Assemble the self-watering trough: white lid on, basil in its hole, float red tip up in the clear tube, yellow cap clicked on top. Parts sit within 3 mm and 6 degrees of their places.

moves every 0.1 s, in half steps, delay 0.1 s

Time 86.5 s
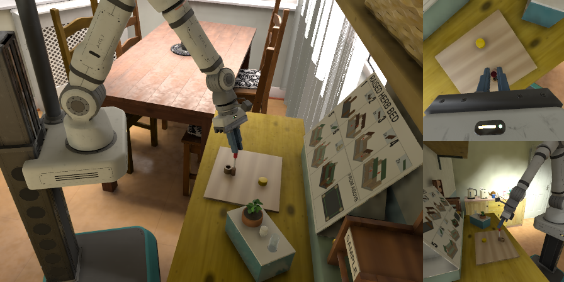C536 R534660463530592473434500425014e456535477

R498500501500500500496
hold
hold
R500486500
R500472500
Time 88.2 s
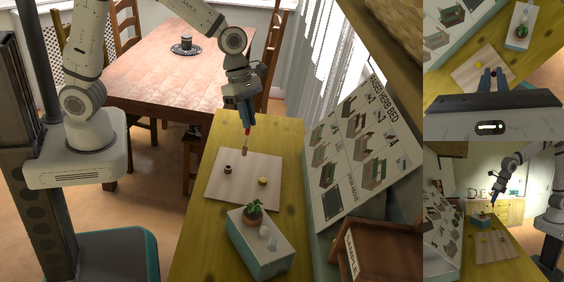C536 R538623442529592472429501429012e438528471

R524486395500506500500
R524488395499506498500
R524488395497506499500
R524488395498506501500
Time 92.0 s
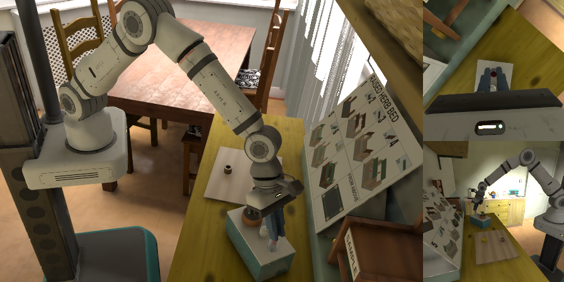C536 R553657377525591468421500439012e471553438

hold
hold
hold
hold
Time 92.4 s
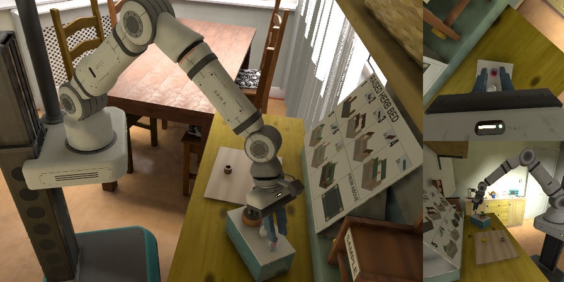C536 R553657377525591468421500439025e471553438

R499484503
R496468506
R494450511
R492442518
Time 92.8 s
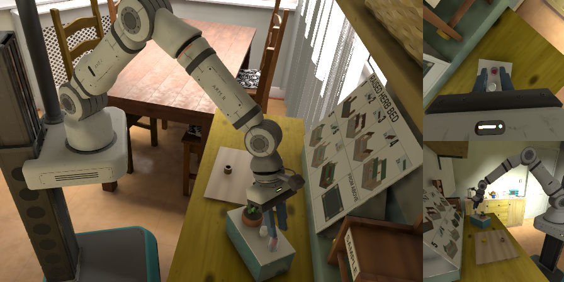C536 R552652378525591468421500439025e470551439

R496448536
R498464557500498500504
R501484580500494500500
R501498597500494500508
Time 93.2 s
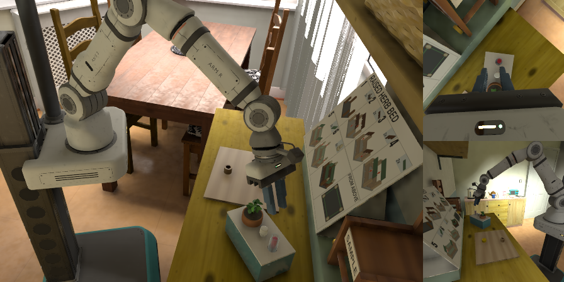C536 R551642388525591468422500438026e465545445

R505512606500494500500
R505520606500494500504
R506524604500494500500
R506526604501494502504
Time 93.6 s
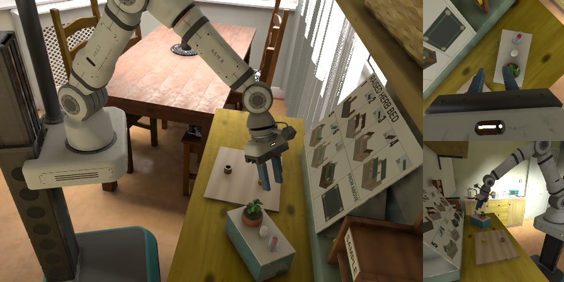C536 R552645410527591469425500434037e463541455

R506528604503494501500
R506530604502494499504
R505532602500494500500
R506536599500494500503
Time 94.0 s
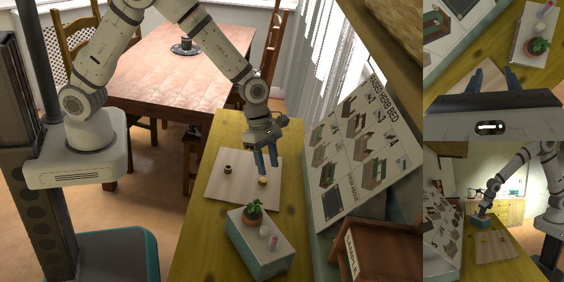C536 R554652433528591470428500431045e465540463

R509548594500494500500
R507558586502494499500
R507564564
R507562543500496500500
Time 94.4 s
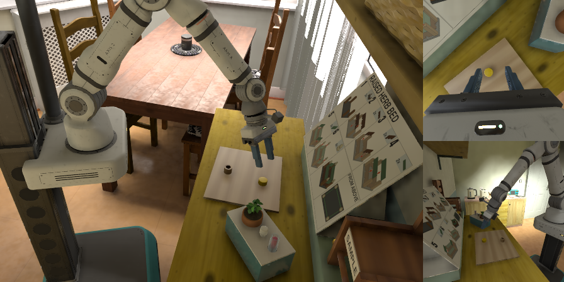C536 R555663453529591472431500428048e470543472

R505552522
R503536507
R500516500
R499504498
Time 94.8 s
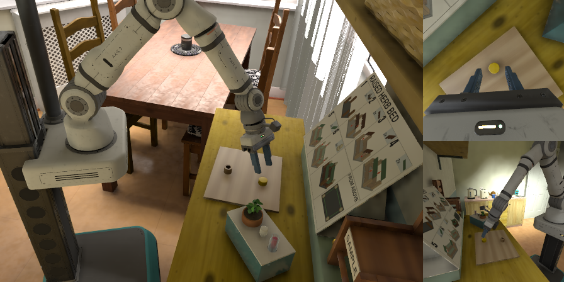C536 R556673457530591472432500427048e477548474

hold
hold
R501510497
R503522497
R505534496
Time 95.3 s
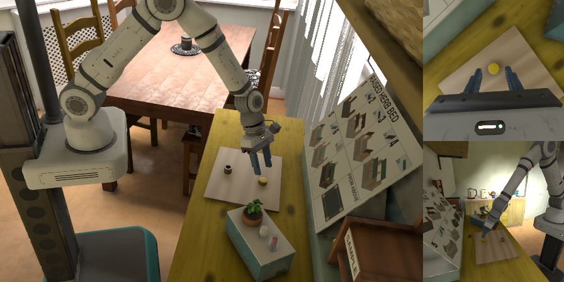C536 R556675457530591472432500427048e478549474

R507540495
R507536495
R505528496500500500497
R501520497
